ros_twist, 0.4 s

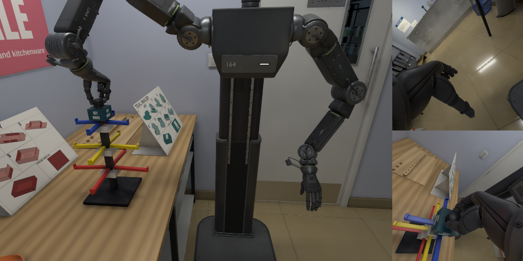R 272 -508 1175, 0 -5 -100, -93 36 -2, 23, tips 19 21 104, 20 57 105, 2 55 105, -8 35 47, -18 34 43. L 170 267 716, 0 0 -100, -100 0 0, 81, tips 13 10 103, 18 -89 104, 3 -90 105, -11 -90 102, -24 -88 86. Base. Camera 1001 -115 1386, -92 -8 -39, -8 100 -2

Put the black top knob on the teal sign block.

right_twist: {linear: {x: 0.001, y: -0.002, z: 0.001}, angular: {x: 0.00, y: 0.01, z: -2.03}}
right_gripper: {position: 0.008}
right_thumb: {thumb_x: 0.000, thumb_y: 0.000, thumb_z: 0.000}
right_index: {index_x: 0.000, index_y: 0.000, index_z: 0.000}
right_middle: {middle_x: 0.000, middle_y: 0.000, middle_z: 0.000}
right_ring: {ring_x: -0.002, ring_y: 0.002, ring_z: -0.002}
right_little: {little_x: 0.000, little_y: 0.000, little_z: 0.000}
left_twist: {linear: {x: 0.000, y: -0.001, z: 0.000}, angular: {x: 0.00, y: 0.00, z: 0.00}}
left_gripper: {position: 0.081}
left_thumb: {thumb_x: 0.000, thumb_y: 0.000, thumb_z: 0.000}
left_index: {index_x: 0.000, index_y: 0.000, index_z: 0.000}
left_middle: {middle_x: 0.000, middle_y: 0.000, middle_z: 0.000}
left_ring: {ring_x: 0.000, ring_y: 0.000, ring_z: 0.000}
left_little: {little_x: 0.000, little_y: 0.000, little_z: 0.000}
cmd_vel: {linear: {x: 0.000, y: 0.000}, angular: {z: 0.000}}
